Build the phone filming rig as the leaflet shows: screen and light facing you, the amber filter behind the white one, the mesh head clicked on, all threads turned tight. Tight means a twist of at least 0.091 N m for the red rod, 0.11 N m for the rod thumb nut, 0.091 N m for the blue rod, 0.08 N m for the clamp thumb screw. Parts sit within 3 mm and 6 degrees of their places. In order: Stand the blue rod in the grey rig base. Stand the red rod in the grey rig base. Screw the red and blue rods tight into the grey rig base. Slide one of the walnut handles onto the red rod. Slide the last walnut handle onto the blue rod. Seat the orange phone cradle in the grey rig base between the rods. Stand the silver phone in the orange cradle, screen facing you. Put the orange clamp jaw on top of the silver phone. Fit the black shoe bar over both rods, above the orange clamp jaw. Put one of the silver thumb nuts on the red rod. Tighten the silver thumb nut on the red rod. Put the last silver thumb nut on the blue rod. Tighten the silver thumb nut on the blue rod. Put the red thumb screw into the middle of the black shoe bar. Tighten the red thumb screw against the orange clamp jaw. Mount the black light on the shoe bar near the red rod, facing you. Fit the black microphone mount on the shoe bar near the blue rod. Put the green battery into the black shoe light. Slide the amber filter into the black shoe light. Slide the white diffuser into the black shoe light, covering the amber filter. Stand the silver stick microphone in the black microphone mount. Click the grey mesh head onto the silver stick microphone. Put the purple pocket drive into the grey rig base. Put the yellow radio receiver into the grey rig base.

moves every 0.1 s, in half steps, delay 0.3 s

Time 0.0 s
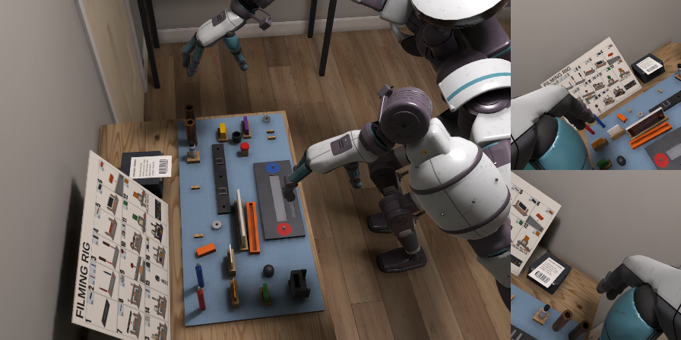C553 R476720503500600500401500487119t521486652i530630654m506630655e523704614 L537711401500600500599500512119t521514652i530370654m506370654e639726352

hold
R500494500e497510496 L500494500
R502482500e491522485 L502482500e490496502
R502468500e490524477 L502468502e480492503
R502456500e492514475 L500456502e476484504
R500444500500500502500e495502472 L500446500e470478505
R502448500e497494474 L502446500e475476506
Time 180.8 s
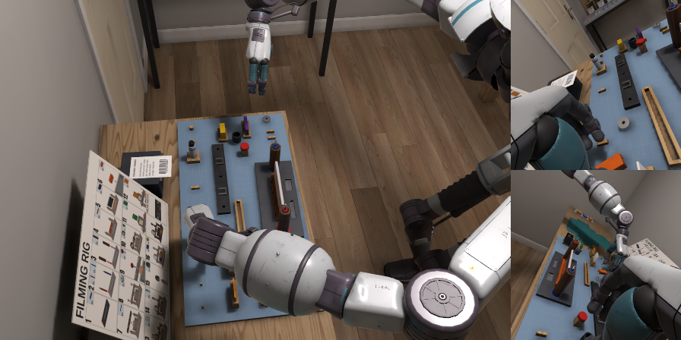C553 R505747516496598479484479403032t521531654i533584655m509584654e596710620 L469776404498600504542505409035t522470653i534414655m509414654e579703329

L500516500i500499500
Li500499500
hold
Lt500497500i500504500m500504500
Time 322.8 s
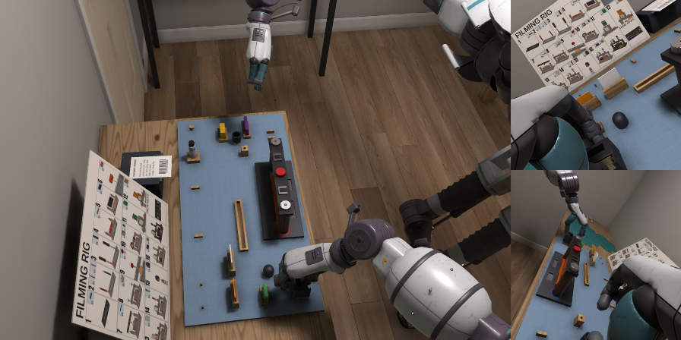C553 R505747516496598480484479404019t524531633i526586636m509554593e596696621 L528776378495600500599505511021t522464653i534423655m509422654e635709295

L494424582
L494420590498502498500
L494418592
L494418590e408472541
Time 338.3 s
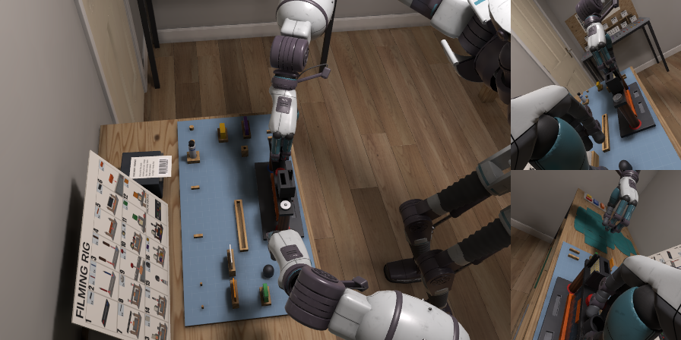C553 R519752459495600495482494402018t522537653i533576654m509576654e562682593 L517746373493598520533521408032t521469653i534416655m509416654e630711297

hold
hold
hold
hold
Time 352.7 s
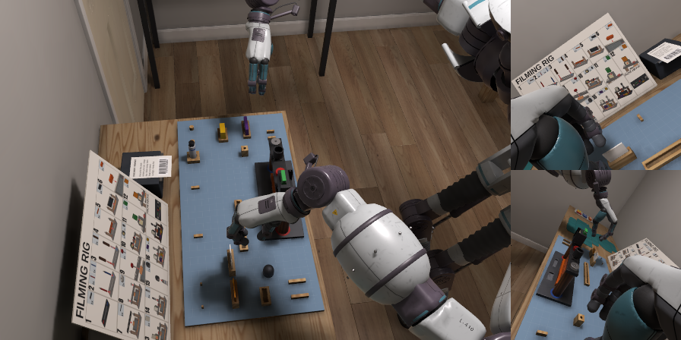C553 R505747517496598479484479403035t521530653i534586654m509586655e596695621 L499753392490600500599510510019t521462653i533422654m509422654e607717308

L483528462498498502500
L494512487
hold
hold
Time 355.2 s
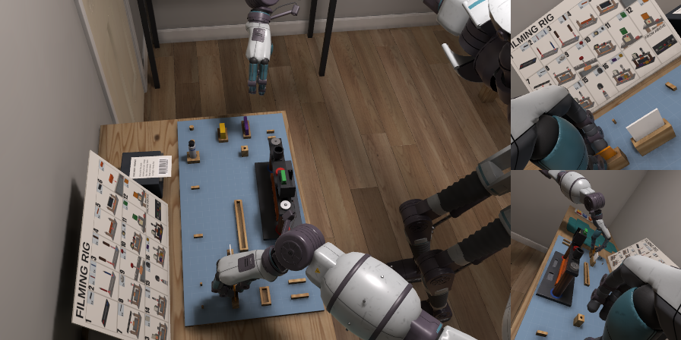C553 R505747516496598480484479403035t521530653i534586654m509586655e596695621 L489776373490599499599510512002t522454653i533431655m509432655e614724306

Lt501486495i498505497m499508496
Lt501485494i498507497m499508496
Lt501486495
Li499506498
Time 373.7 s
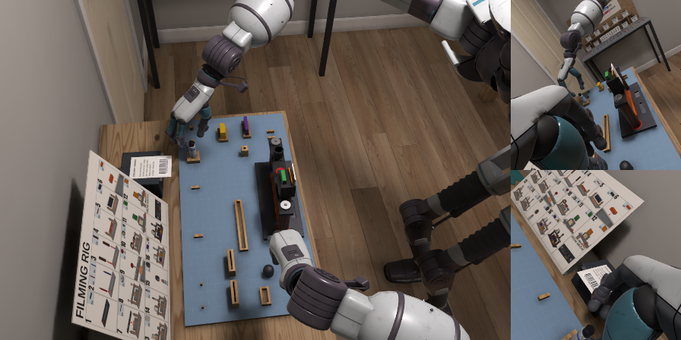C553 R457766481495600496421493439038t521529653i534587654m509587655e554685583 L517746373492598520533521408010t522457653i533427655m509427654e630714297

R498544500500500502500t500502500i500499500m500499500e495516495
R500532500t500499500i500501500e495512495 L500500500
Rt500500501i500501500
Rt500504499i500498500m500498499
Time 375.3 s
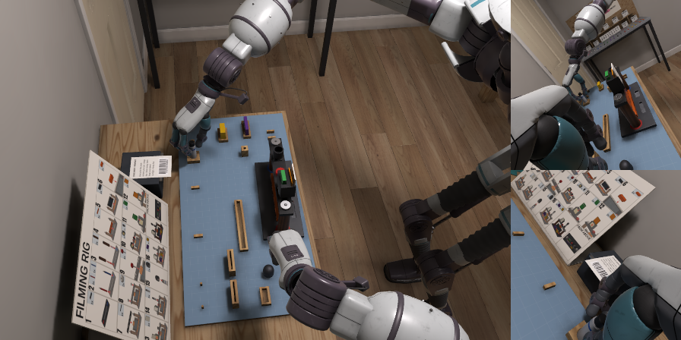C553 R457776481494600496421493439017t522538653i534577654m509574654e553688581 L517746373492598520533521408010t522457653i533427655m509427654e630714297

Rt500499500i500495500
Ri500495500
Rt500505499i500500499m500497499
Rt501509498i499500499m500495499
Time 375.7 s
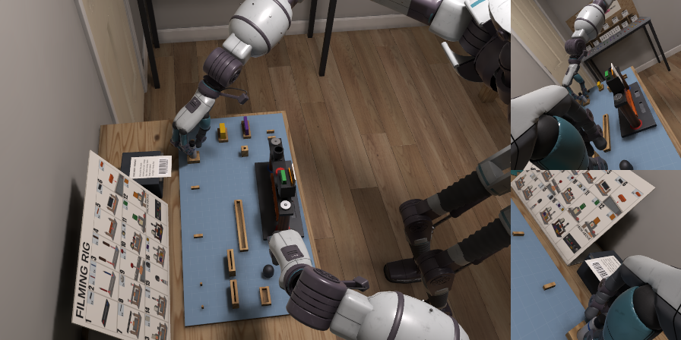C553 R457776481494600496421493439014t521539653i534573655m509573655e553688581 L517746373492598520533521408010t522457653i533427655m509427654e630714297

Rt501508498i499501499m500496499
Ri499499500
Rt500507498i500497499m500495498
hold
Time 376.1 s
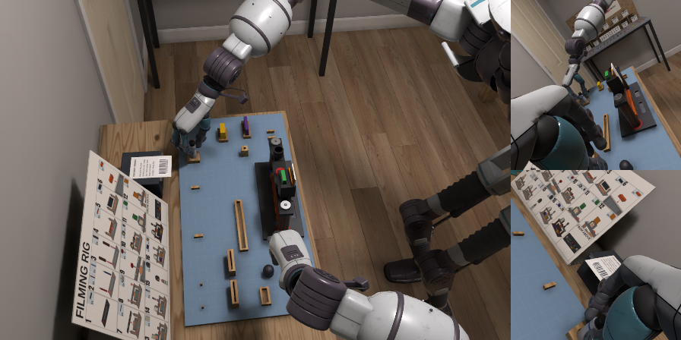C553 R457776481494600496421493439011t522540653i534572654m509573655e553688581 L517746373492598520533521408010t522457653i533427655m509427654e630714297

hold
R500488500t500507498
R502478500m499495498
R502470500
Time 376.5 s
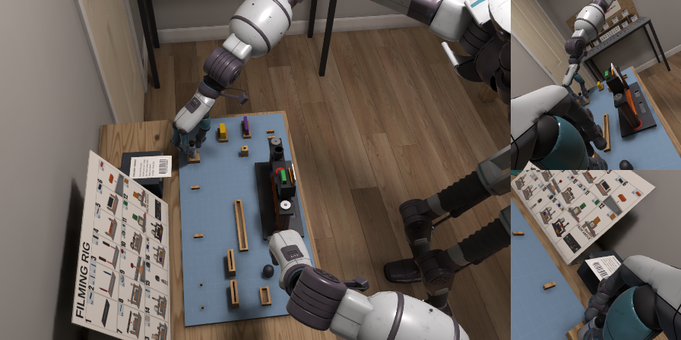C553 R457776481494600496421493439011t522541653i534572654m509572655e553688581 L517746373492598520533521408010t522457653i533427655m509427654e630714297

R506466499
R530458489t500508498i499497499
R561450477t500510498i499496499m500494498e518466521
R584442469t500507498i499498499m500495498e522460522
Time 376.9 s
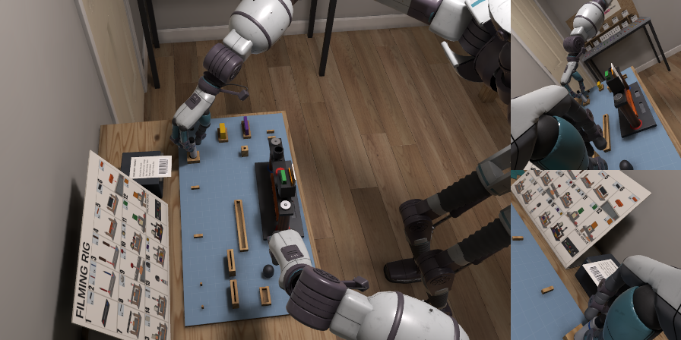C553 R457772481494600496421493439011t522541653i534572654m509572655e553687582 L517746373492598520533521408010t522457653i533427655m509427654e630714297

R591438466t500508498i499497499e522466522
R593440465t500509497i499496499m500494497e522468521
R591440466t500511497e519468515
R591440466e519468515
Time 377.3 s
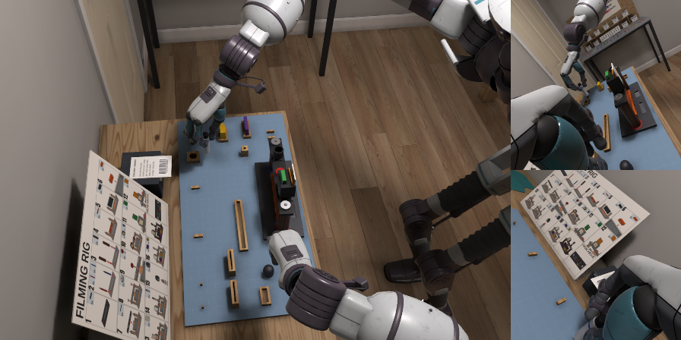C553 R470761476493600496421492439010t522541653i534572654m509572655e557681586 L517746373492598520533521408010t522457653i533427655m509427654e630714297

R591440466e516468509
R591438466m499494497e513466504
R593440465e510466498
R593442463e507466495
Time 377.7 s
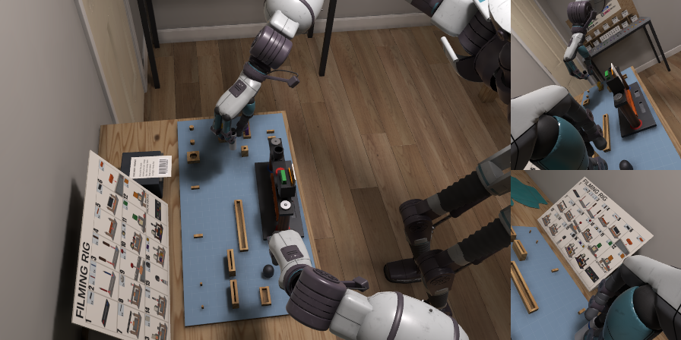C553 R490748469493600496421492440010t522541653i533572654m509572655e561675590 L517746373492598520533521408010t522457653i533427655m509427654e630714297

R589454466e505468491
R570482473e500478490
R547506481e494496489
R523514490
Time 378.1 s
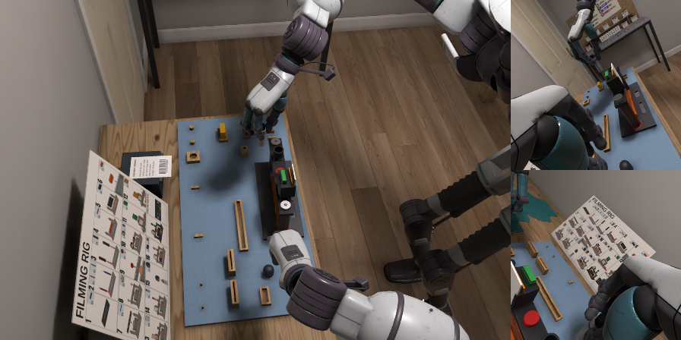C553 R509736462493600496421492440010t522541653i533572654m509572654e564668591 L517746373492598520533521408010t522457653i533427655m509427654e630714297

R506506497t499509498
Rt499506498i500498499m500496498
hold
Rt499507498
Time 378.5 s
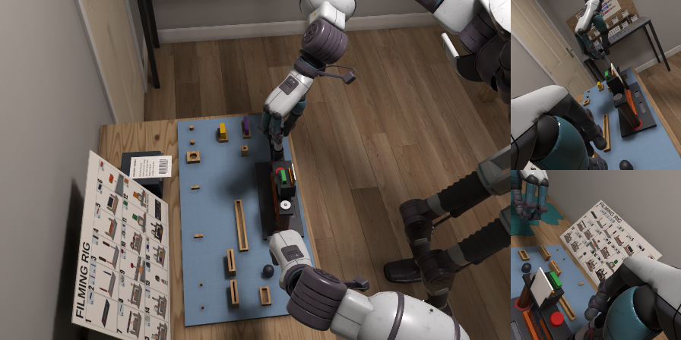C553 R518736458494600496421493439010t522541653i533572654m509572654e564666589 L517746373492598520533521408010t522457653i533427655m509427654e630714297

hold
R500502500502500498500
R500506500501500496500
R500510500501500496500
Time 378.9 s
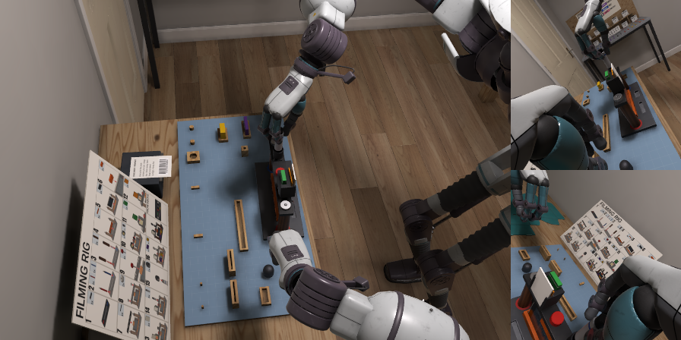C553 R518736458494600496421493439011t521541653i534572654m509572654e564666590 L517746373492598520533521408010t522457653i533427655m509427654e630714297

R500512500
R500512500
R500512500
R500512500
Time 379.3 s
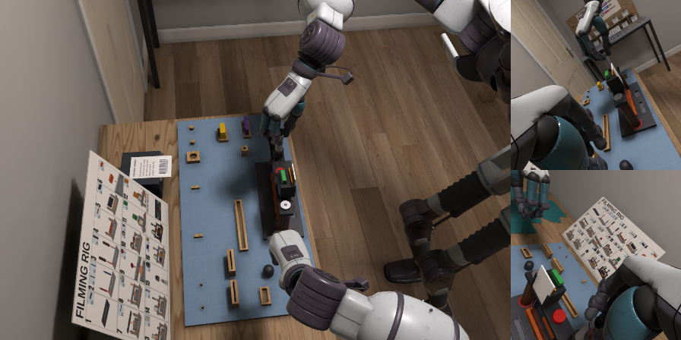C553 R518737458496600497421495439011t521541653i534572654m509572654e563666589 L517746373492598520533521408010t522457653i533427655m509427654e630714297

R500510500
R500510500
R500512500
R500512500
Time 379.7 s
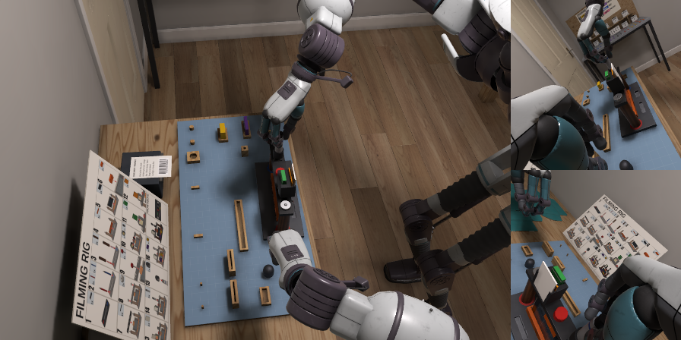C553 R518740459496600497421495439011t521541653i534572654m509572654e562668589 L517746373492598520533521408010t522457653i533427655m509427654e630714297

R500510500
R500508500
hold
hold
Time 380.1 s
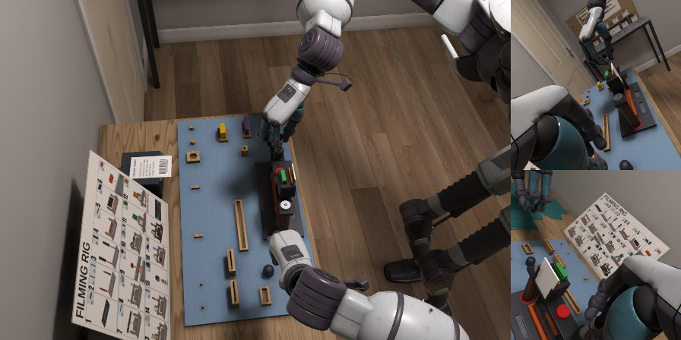C553 R518742459496600497421495439011t521541653i534572654m509572654e562669589 L517746373492598520533521408010t522457653i533427655m509427654e630714297

Rt500509498i499497499m500494498
Rt500510497i499496499
Rt500505499i500498500m500497499 L497512509498490498500t500504500i500496500m500496500
R500504500t500499500i501500500m499500500 L492536522495472497500t500508500i500492500m500493500
R500502500i500501500m500501500 L487556533493454495500t500510500i500490500m500490500
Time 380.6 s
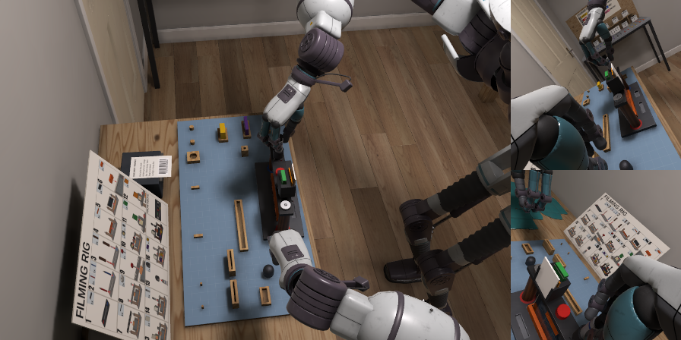C553 R518743458496600497421495439010t521541653i534571654m509572654e562669589 L517746373492598520533521408010t522457653i533427655m509427654e630714297

Rt500499500e502490498 L485568541491444494500t500511500i500489500m500489500
Rt500499500i500502500m500501500 L484570546491440494500t500511500i500489500m500489500
Rt500499500i500502500m500502500 L484570546491442495500t500508500
R500496500t500495500i500506500m500506500 L483566544493442495500e476532514
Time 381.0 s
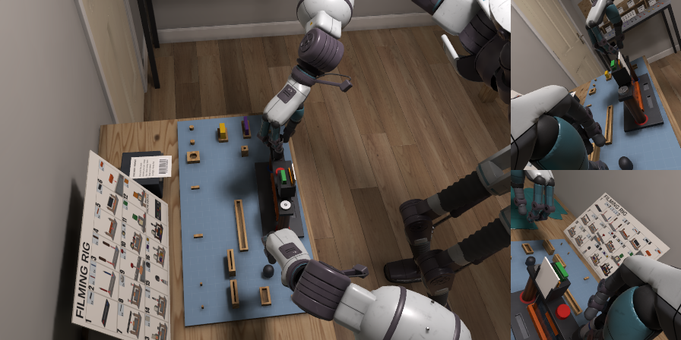C553 R518743458496600497421495439012t521540653i534572654m509573654e562669589 L516753376492599515550517415023t521464653i533420655m509420654e632714297

R500472500t500494500i500508500m500509500 L485558539495448495500e471544519
R498446502500498500500m500507500 L486548533495458497500
R494436525498490502500t500498500 L491528518496476501500
R489444555496480503500 L497510507498490500500
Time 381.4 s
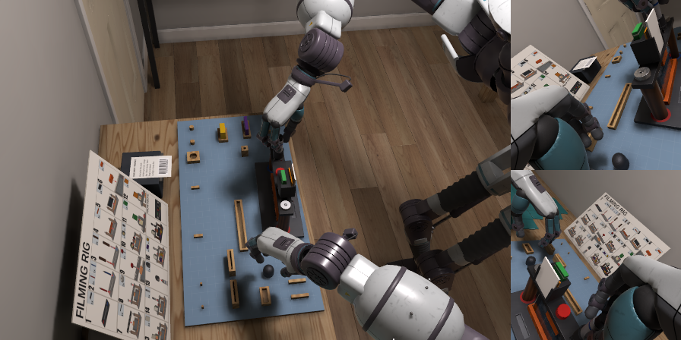C553 R518742458496600497421495439017t521538653i534575654m509576654e562668588 L512767385494600506582508443045t521474653i533409655m509409654e628718298

R483476586495470505500 L500500502
R478510603495464505500
R475534610494462503500e578564586
R474540608492462503500e573558568 L498500500
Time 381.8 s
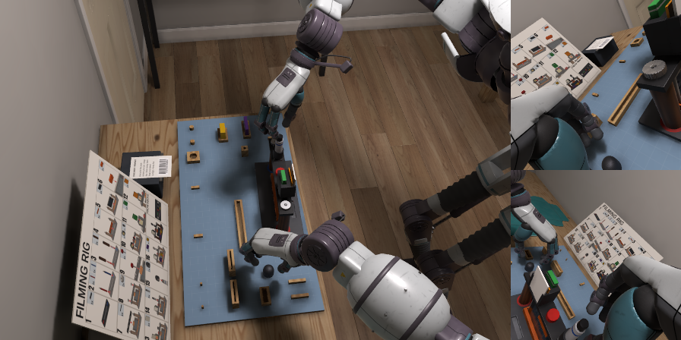C553 R517731463495600496425494434028t521533653i534581654m509582654e569666595 L510774389495600503592506460045t521475653i533409655m509409654e624723301

R476540604492462503500e567556559
R478540603492462503500e557558547
R476540604492462503500e547554536
R476544604492462501500e535546526
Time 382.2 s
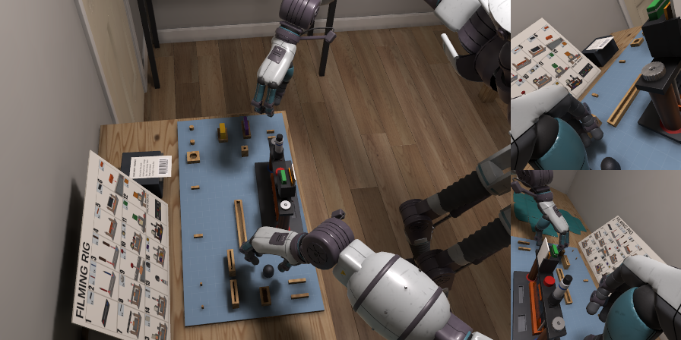C553 R512735485493599490446488417029t521533653i534582654m509583654e584678612 L510774389495600503592506460045t521475653i533409655m509409654e624724301

R478536591494468501500e523532514
R482528572496474501500e511524506
R489518543498484498500e500510502
hold
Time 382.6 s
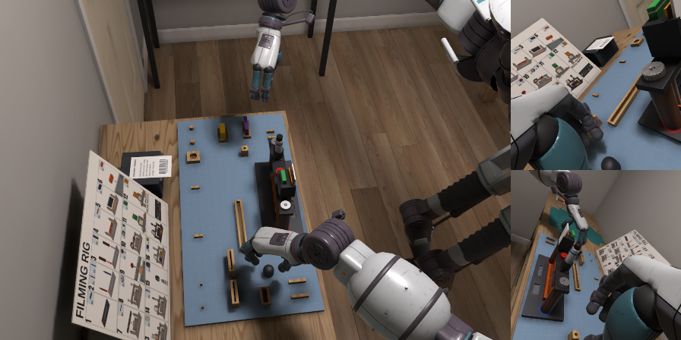C553 R507743506494598483472482406029t521533653i534582654m509583654e595689620 L511774389495600503592506460045t521475653i533409655m509409654e624724301

hold
R500500500
Lt500499500
R500502502500500500500 L500516500t500497500i500501500
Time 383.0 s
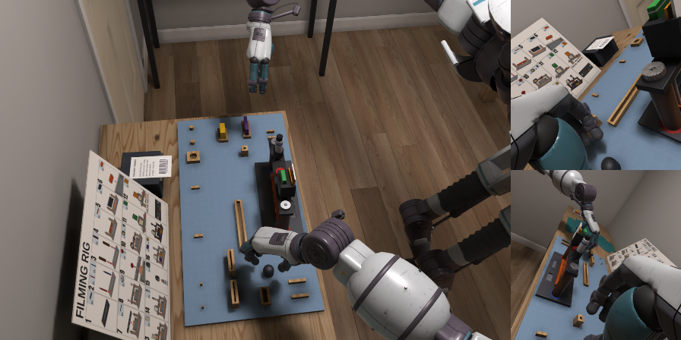C553 R505747516496598479483479404029t521533653i534582654m509583654e597692621 L510774389495600503592506460045t521475653i533409655m509409654e624724301

R500500500 L500536500t500494500i500502500m500502500
L502548500t500499500
L502546498t500502500m500501500
L500530500t500503500
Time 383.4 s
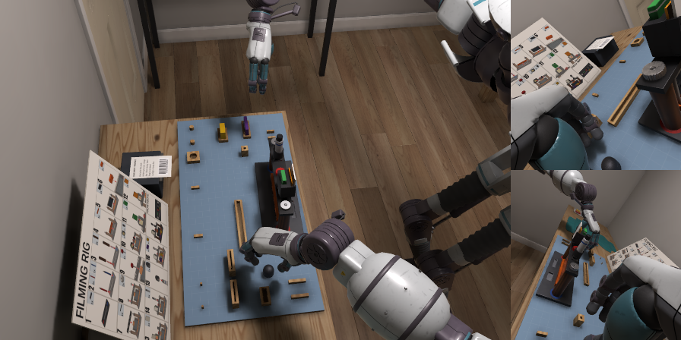C553 R505747517496598480483479404029t521533653i534582654m509583654e596691621 L510775389495600503592506460044t521474653i533409655m509409654e624724301

L500514500t500501500
hold
hold
Lt500496500i500504500m500503500
